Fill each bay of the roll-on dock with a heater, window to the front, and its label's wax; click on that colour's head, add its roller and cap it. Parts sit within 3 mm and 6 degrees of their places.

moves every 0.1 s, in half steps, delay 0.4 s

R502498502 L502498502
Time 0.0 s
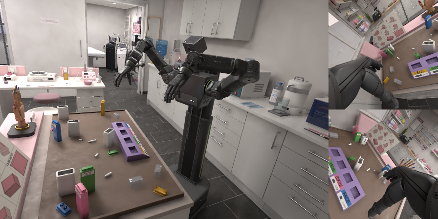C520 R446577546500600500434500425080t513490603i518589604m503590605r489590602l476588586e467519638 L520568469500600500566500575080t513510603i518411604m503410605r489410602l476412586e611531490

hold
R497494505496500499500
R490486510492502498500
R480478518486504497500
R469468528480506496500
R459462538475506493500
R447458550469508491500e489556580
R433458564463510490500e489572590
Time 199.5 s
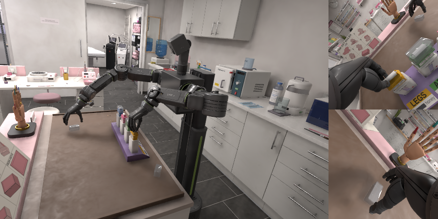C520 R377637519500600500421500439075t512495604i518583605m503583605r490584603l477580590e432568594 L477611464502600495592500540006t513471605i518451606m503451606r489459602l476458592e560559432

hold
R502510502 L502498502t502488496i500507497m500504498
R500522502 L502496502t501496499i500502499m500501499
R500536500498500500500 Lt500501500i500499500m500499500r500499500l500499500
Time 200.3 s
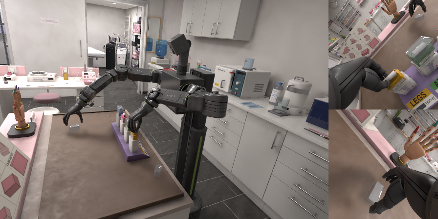C520 R377639519500600500421500439075t512495604i518583605m503583605r490584603l477580590e432570594 L478612464502600495592500540008t513471605i518451606m503451606r489459602l476457592e560559432

Rt500505500i500498500m500499500r500492500l499500499 L509454496500504500500t500507499i500492499m500493499r500485500l500489500
Rt501512500i500496500m500499500l499500499 L524446483502512502500t500505499i500494499l500488500
Rt501519499i499492500m500498500l499502498 L542456468502518502500t500499500i500501500m500501500r500495500l500494500
Ri499491500m500496500 L559498453504526501500t500503500i500498500m500497500r500495500l501492500
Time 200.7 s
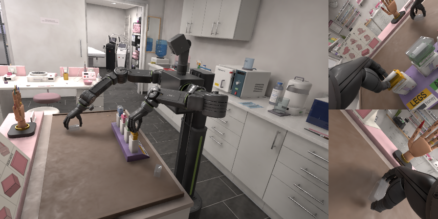C520 R376645519500600500421500439055t512505604i518573605m503574605r490575603l478571593e432573593 L478611464502600495592500540013t513474605i518448606m503448606r489456602l476454592e561559432

R502500502t501519498i499489500m500493500r500498500l499500498 L569544445504530501500t500508500i500492499m500492500r500491500l500489500
Ri500488499m500493499 L574580442504534501500t500512500i500487499m500487500r500488500l500486500
R502498502l500499500 L574594440502534500500i500490500r500490500
R512490501500494500500e500490500 L574598442502534500500
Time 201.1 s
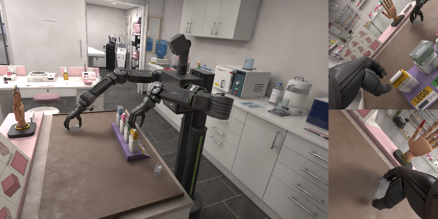C520 R376645519500600500421500439052t513508605i518573605m503574605r490570603l477569593e432573593 L482603461501600495594500533022t513478604i518443606m503444605r489444602l476443592e572565433

R527476500500488500500e499478514 L576598442502534500500
R551452499500476500500e498460530 L576598442502534500500t500501500
R574432497500464500500e500450549 L574590442502532500500
R593420495500456500500e501444551 L564574450500528500500
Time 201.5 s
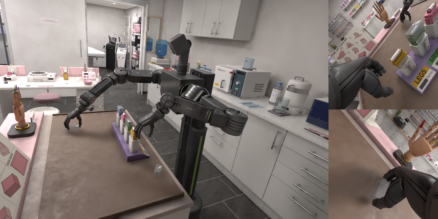C520 R376645519500600500421500439052t512508605i518573605m503573605r490568603l477569591e432573593 L492614452500600498599500517043t513488605i518432605m503433605r489433602l476430592e588580439

R599416494500450498500 L551552462500524500500
R604416493498450498500 L531530478
R602416493498448498500
R604416493500450498500 L505502497
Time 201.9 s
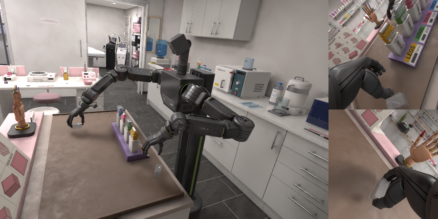C520 R383639518500600500429500430052t513508605i518573605m503573605r490568603l477569592e432568597 L504630442499600500600501498046t513490605i518431606m503431605r489431602l476429592e601590450

R603414495500450498500
R604414493500450498500e509468524
R604414493500448500500e508470518 L502498502
R604416493500448498500e508472510
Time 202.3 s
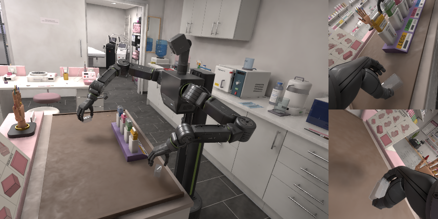C520 R400626517500600500451500413052t513508605i518573605m503573605r490568603l477569592e432560606 L511638437499600501599501487047t513490605i518431606m503431605r489431602l476429592e604592454

R604418493500448498500e507478506
R604428493500448498500e504484499
R604444493500448498500e502490492
R604468493500450498500e499498485
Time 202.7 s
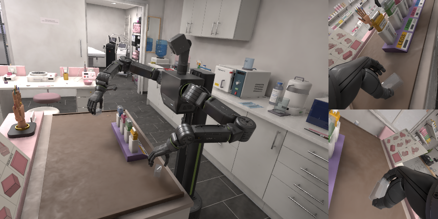C520 R419610515499600500481500402052t513508605i518573605m503573605r490568603l477569592e434553611 L511638436499600500599501487047t513490605i518431606m503431605r489431602l476429592e604591454

R603490495498450498500e496508481
R601516495498450498500e493518476
R593532495498454498500
R570534496500466498500
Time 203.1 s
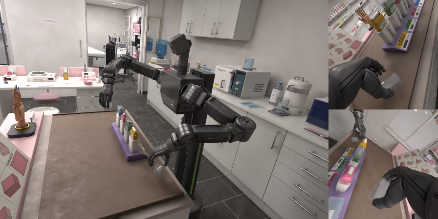C520 R435599513500600500510500401052t513508605i518573605m503573605r490568603l477569592e435550610 L511638436499600500599501487047t513490605i518431606m503431605r489431602l476429592e604591454

R546524497500478500500
R522512501500488500500
R510504502
hold
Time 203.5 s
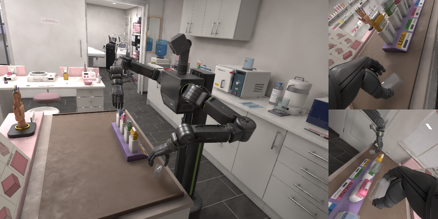C520 R450601512500600500534500406052t513508605i518573605m503573605r490568603l477569592e434552607 L511638436499600500599501487047t513490605i518431606m503431605r489431602l476429592e604591453

hold
hold
hold
hold
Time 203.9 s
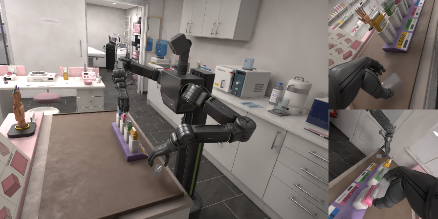C520 R456604512500600500544500410052t513508605i518573605m503573605r490568603l477569592e433555605 L511638436499600500599501487047t513490605i518431606m503431605r489431602l476429592e604591454

R501500504
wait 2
R499500504t500518497m501494499
R497504505
R496506507
R497510505
R499512504
R502514502
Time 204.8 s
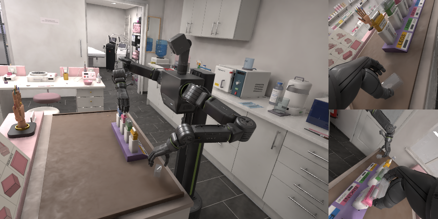C520 R455604512500600500544500410052t512508604i518573605m504573605r490568603l477569592e433555605 L511638436499600500599501487047t513490605i518431606m503431605r489431602l476429592e604591454

R502514502
R501512504
R501512504
R501512504
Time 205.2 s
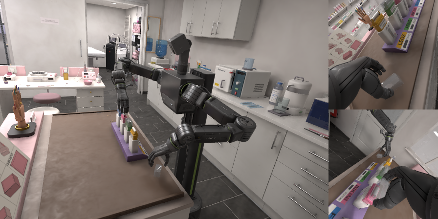C520 R455606512500600500544500410052t512508604i518573605m504573605r490568603l477569592e433556605 L511638436499600500599501487047t513490605i518431606m503431605r489431602l476429592e604591454

R502514502t502518498
R502514502
R502512502
R502514502
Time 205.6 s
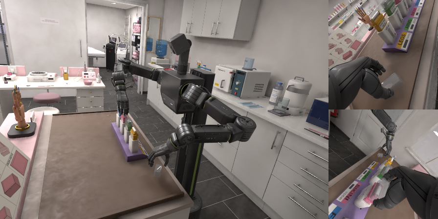C520 R455609512500600500544500410052t512508604i518573605m504573605r490568603l477569592e433557605 L511638436499600500599501487047t513490605i518431606m503431605r489431602l476429592e604591454

R502498502
hold
hold
hold
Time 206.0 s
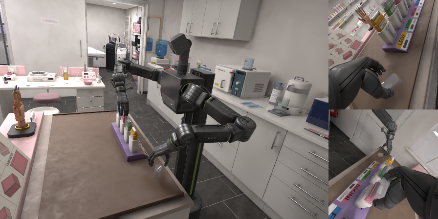C520 R455610512500600500544500410052t512508604i518572605m504573605r490568603l477569592e433558605 L511638436499600500599501487047t513490605i518431606m503431605r489431602l476429592e604591453

hold
hold
R500494502
R500488502
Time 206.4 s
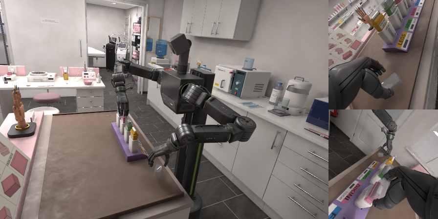C520 R455610512500600500544500410052t512508604i518572605m504573605r490568603l477569592e433558605 L511638436499600500599501487047t513490605i518431606m503431605r489431602l476429592e604591453

R500478502t503518498m499494500
R502470502
R502470502
R502478502
R502486502
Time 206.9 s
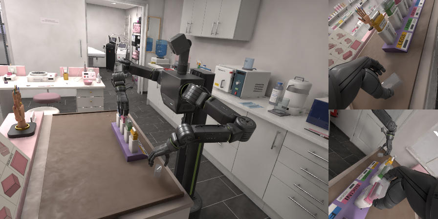C520 R455609512500600500544500410052t512508604i518572605m504573605r490568603l477569592e433557605 L511638436499600500599501487047t513490605i518431606m503431605r489431602l476429592e604591454

hold
hold
Rt500519498i500489500
hold
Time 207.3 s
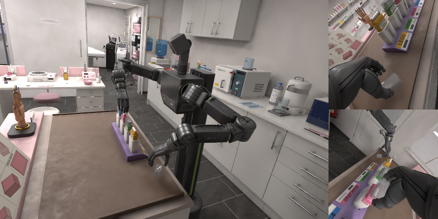C520 R455605512500600500544500410052t514508604i518572605m503573605r490568603l477569592e433556605 L511638436499600500599501487047t513490605i518431606m503431605r489431602l476429592e604591454

hold
R502502502502498502500
R502504502501496504500
R502506502501496506500
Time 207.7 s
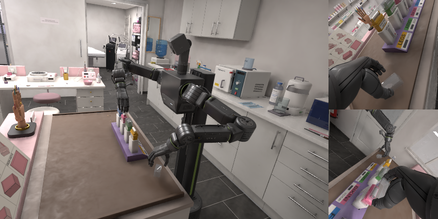C520 R455604512500600500544500410052t513508604i518573605m503573605r490568603l477569592e433556605 L511638436499600500599501487047t513490605i518431606m503431605r489431602l476429592e604591454

R502510502
R502512502
R502514502
R500514502t499518498
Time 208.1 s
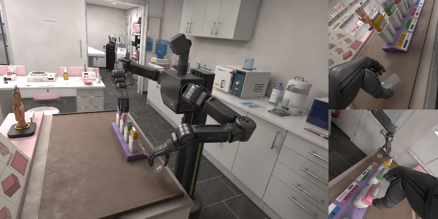C520 R455605512498600501545502411052t513508604i518573605m503573605r490568603l477569592e433556605 L511638436499600500599501487047t513490605i518431606m503431605r489431602l476429592e604591454

R502514502
R502514502
R502512502
R502512502
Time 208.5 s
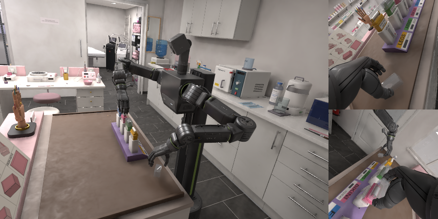C520 R455607512497600501545502411052t513508604i518573605m503573605r490568603l477569592e433556605 L511638436499600500599501487047t513490605i518431606m503431605r489431602l476429592e604591454

R501512504
R501514504e500498498
R501516504t502518498e501498496
R502498502e500500500
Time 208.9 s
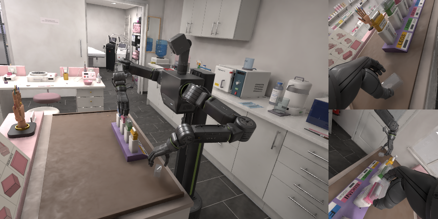C520 R455610512497600501545502411052t511508604i518573605m503573605r490568603l477569592e433558604 L511638436499600500599501487047t513490605i518431606m503431605r489431602l476429592e604591454

Re498508498
hold
hold
hold
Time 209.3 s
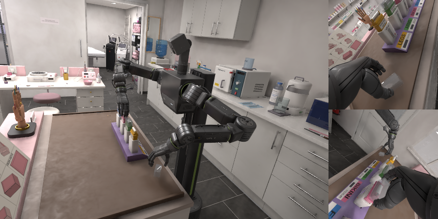C520 R455611512497600501545502411052t511508604i518573605m503574606r490568603l477569592e433557604 L511638436499600500599501487047t513490605i518431606m503431605r489431602l476429592e604591454

Rt503518498
R501496504
R499492504
R499486504
R502478502
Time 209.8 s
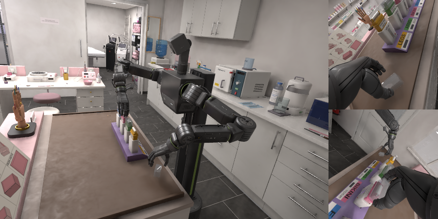C520 R455610512497600501545502411052t511508604i518573605m503573606r490568603l477569592e433558604 L511638436499600500599501487047t513490605i518431606m503431605r489431602l476429592e604591454

R502472502
R502472502
R502476502
hold
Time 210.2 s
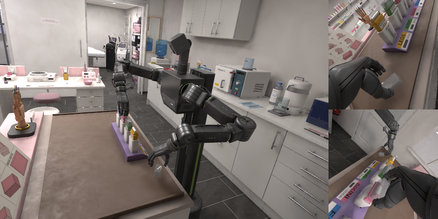C520 R455609512497600501545502411052t513508604i518573605m503573605r490568603l477569592e433558605 L511638436499600500599501487047t513490605i518431606m503431605r489431602l476429592e604591454

hold
hold
hold
R501502504496500507500
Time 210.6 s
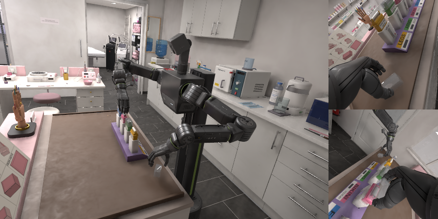C520 R455605512497600501545502411052t513508604i518573605m503573605r490568603l477569592e433556605 L511638436499600500599501487047t513490605i518431606m503431605r489431602l476429592e604591454

R503504505488500516500
R503508505486500518500
R503510505489500512500
R503512505
R502512502t500518498m501494499e500500500
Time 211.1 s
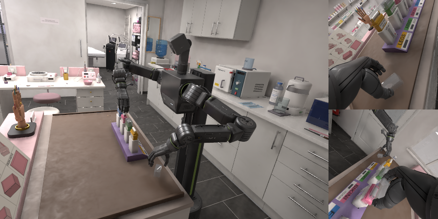C520 R455605512495600500545502411052t513508604i518573605m503573605r490568603l477569592e433556605 L511638436499600500599501487047t513490605i518431606m503431605r489431602l476429592e604591454

R502514502e500498498
R502514502
R502512502
R501514504
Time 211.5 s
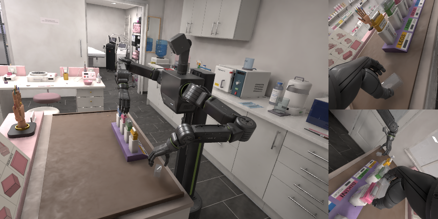C520 R455606512489599494545500411052t513508604i518573605m503573605r490568603l477569592e433556607 L511638436499600500599501487047t513490605i518431606m503431605r489431602l476429592e604591453

R501514504
R502514502
R502512502
R502512502
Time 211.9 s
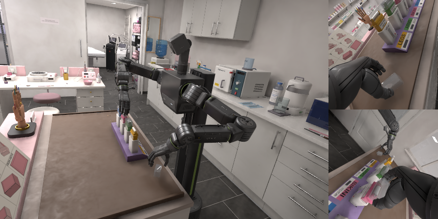C520 R455609512489599494545500411052t512508604i518573605m504573605r490568603l477569592e433555607 L511638436499600500599501487047t513490605i518431606m503431605r489431602l476429592e604591453

R502510502
hold
hold
Rt502518498
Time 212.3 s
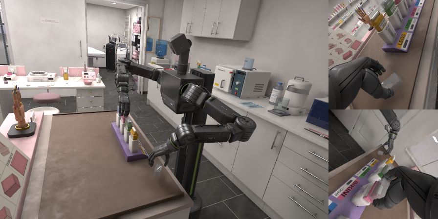C520 R455611512489599494545500411052t512508604i518573605m504573605r490568603l477569592e433557606 L511638436499600500599501487047t513490605i518431606m503431605r489431602l476429592e604591454

hold
hold
hold
hold
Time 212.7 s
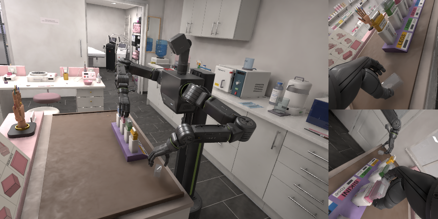C520 R455613512489599494545500411052t512508604i518573605m504573605r490568603l477569592e433557606 L511638436499600500599501487047t513490605i518431606m503431605r489431602l476429592e604591454

hold
R499502504t501509500i499494500m500497500 L501508504
R499504504t499500500i500499500m500499500 L501520504e497486493
Rt500499500i500501500m500501500r500501500l500501500 L501534504e494476489
Rt500499500i500502500m500502500r500502500l500502500 L499540504498500498500t500497500i500503500m500503500r500503500l501502500e493472484
R502502502t500498500i500502500m500503500r500503500l500503500 L500534502t500491500i500508500m500509500r500509500l501508500e491472484
R502496502t500497500i500503500m500503500r500504500l500503500 L500522502t500488500i500512500m500512500r500512500l500511500e493476486
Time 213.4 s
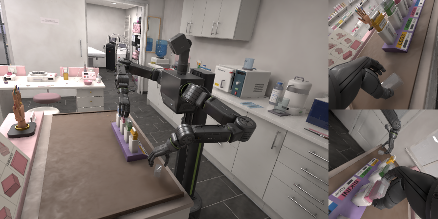C520 R455613512489599494545500411053t512507605i518573605m504574605r490568603l477569592e433557606 L511639437499600500599501487047t513490605i518431606m503431605r489431602l476429592e604591453

R502478502t500492500i500507500m500506500r500511500l500508499 L502510502t500489500i500512500m500512500r500512500l500510500
R501454504i500505500m500504500l500507498 Lt500499500i500502500m500501500r500506500l500507500
R498428510i500502500 Lt500493498i500504499m500501499r500505500l500506500
R493410521501500496500l500503499e510466522 Lt501485496i499506498m500502498r500503499
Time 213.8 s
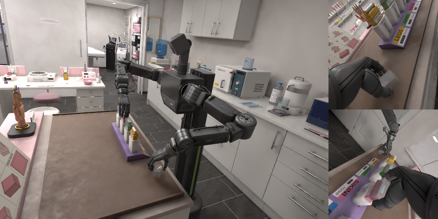C520 R455613512489599494545500411057t512506605i518575605m504576605r490570603l477571592e433558606 L511645437501600500599499487037t513486605i518436606m503436605r489436603l477434592e604587451

R478400544504500489500 Lt501482495i499509497m500504498r501504499
R468400567510500484500 Lt501484496m500504499r501505498
R467420571510500482500 Lt501483495i500511497m500505499r501504499l500501500
R473446562509500486500 L502496502
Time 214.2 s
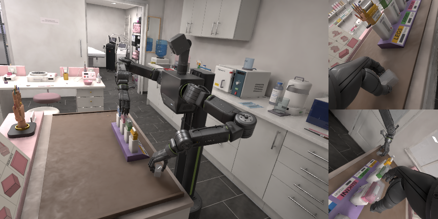C520 R454603513489599494545500411069t512498604i518580605m504580605r490580603l477577591e434554608 L511645437500600500599500487025t513480604i518442605m503442605r489443603l477444592e603585451

R482472539 L502484502t500483495r500503499
R492488521503500495500 L502466502
L499440504
L494418507500498500500
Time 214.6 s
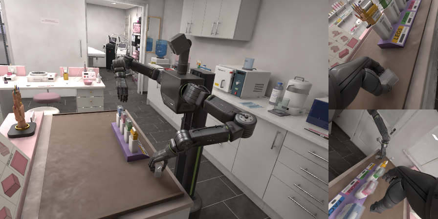C520 R450590522497600499545500411069t512498604i518580605m504580605r490580603l476581589e435552615 L511645437500600500599499487024t514479604i517442605m503443605r490444602l477445592e603585451

L477402522500490500500
L460396536500482500500
L444396554500476500500
R500500502 L434396562500472502500t498483496
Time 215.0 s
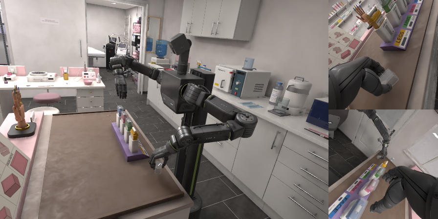C520 R449588526500600500545500411069t512498604i518580605m504580605r490580603l476581589e436553619 L510637437500600500599500488024t514479604i518442605m503443605r489444602l477446592e604585451

L431396565500470502500
L429396567500468502500
L429398567502468502500
L429406567502468500500
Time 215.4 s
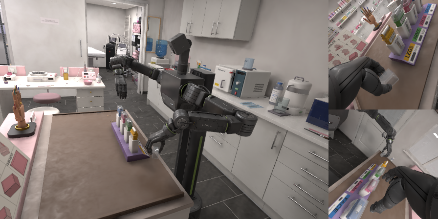C520 R449588526500600501545500411069t512498604i518580605m504580605r490580603l476581589e436553619 L504622443501600500600499497024t514479604i518442605m503443605r489444602l477446592e602582449

L429438567502468502500
L431476567500468500500t500482495i500509498e383436463
L436510562500470502500e387442476
L443526555500474502500
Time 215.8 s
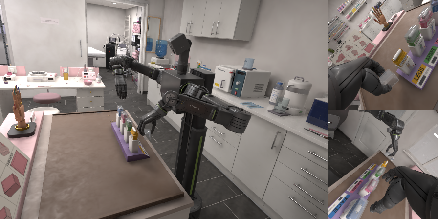C520 R448588526500600501545500411069t512498604i518580605m504580605r490580603l476581589e436553619 L490603454500600500598500518024t512480605i518443605m503443605r489444602l477446592e584573437

L461524539500482502500
L479516524
L494506511500496500500
hold
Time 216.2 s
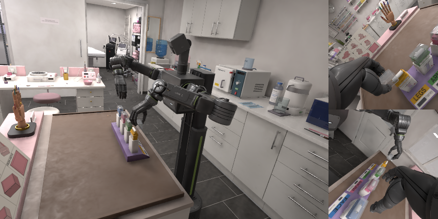C520 R448588526500600501545500411069t512498604i518580605m504580605r490580603l476581589e436553619 L479602465500600499594500534024t512480605i518443605m503443605r489444602l477446592e565563432

hold
hold
hold
hold
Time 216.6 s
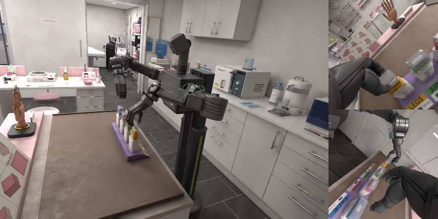C520 R448588526500600501545500411069t512498604i518580605m504580605r490580603l476581589e436553619 L476604467500600499592500538024t512480605i518443605m503443605r489444602l477446592e560561432

hold
L500498502
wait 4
L504500503
L504504501502500500500
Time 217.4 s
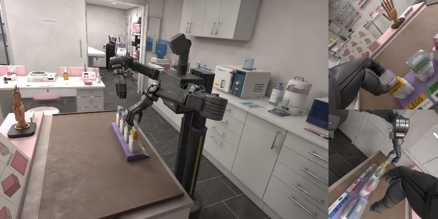C520 R448588526500600500545500411069t512498604i518580605m504580605r490580603l476581589e436553619 L476604467500600500592500539024t512480605i518443605m503443605r489444602l477446592e559561432

L504508501
L502510500
L502512500
L502512502
L502512502
L502512502
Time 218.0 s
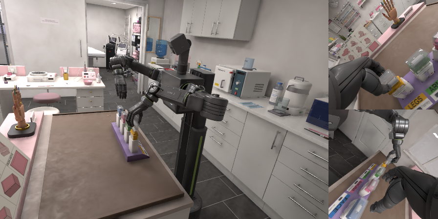C520 R448588526500600500545500411069t512498604i518580605m504580605r490580603l476581589e436553619 L476605467500600500592500539024t512480605i518443605m503443605r489444602l477446592e560562432

L502514502
L502514500
L502512500
L502512500
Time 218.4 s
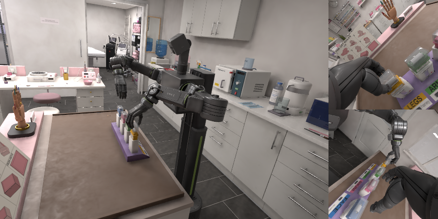C520 R448588526500600500545500411069t512498604i518580605m504580605r490580603l476581589e436553619 L476608467500600500592500538024t512480605i518443605m503443605r489444602l477446592e560563432

L502512502
L502514502
L502510502
L502506502
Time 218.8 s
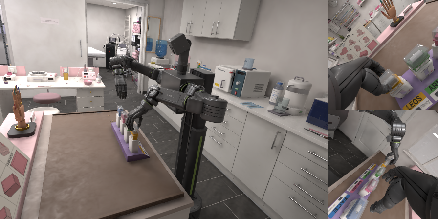C520 R448588526500600501545500411069t512498604i518580605m504580605r490580603l476581589e436553619 L476610467500600500592500539024t512480605i518443605m503443605r489444602l477446592e560563431

hold
hold
L502502502t501486496i500507498m501503499r500502500
Lt500495499i500502500m500501500r500501500
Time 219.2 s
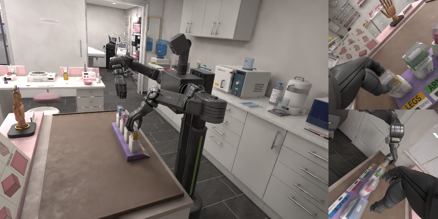C520 R448588526500600500545500411069t512498604i518580605m504580605r490580603l476581589e436553619 L476612467500600501592500539024t512480605i518443605m503443605r489444602l477446592e560564431

L502504502t500501500i500499500m500499500r500499500l500499500
Lt500501500i500499500r500499500l500498500
Lt500502500i500498500m500498500r500498500l500497500
L502498502t500502500i500498500m500497500r500497500l500497500
L502484502t500506500i500494500m500494500r500493500l500493500
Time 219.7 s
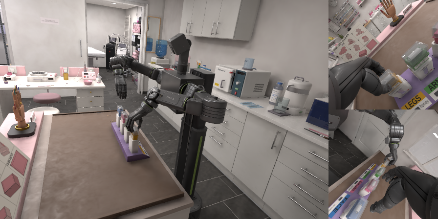C520 R448588526500600500545500411069t512498604i518580605m504580605r490580603l476581589e436553619 L476612467500600500592500539025t513480605i518442605m503443605r489443603l477446592e560564431

L502466498t500506500i500494500m500494500r500492500l500488500
L506448489m500495500
L512434474500498502500t500501500i500499500m500499500r501498500l500496499
L527432442500496500500t500504500i500495500m500495500r501495500l500495499
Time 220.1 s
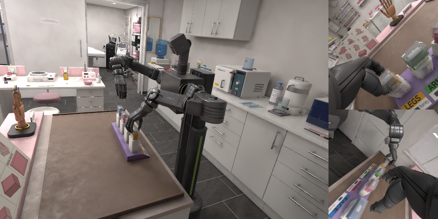C520 R448588526500600501545500411069t512498604i518580605m504580605r490580603l476581589e436553619 L476613467500600501592499539030t513483605i518440605m503440605r489441603l477443592e560564431

L539436412500494500500t500510500i500490500m500490500r500490500l500491499
L547454393500494500500t500514500i500485500m500485500r500486500l500487498
L547474393500494500500
L535490420l501495498
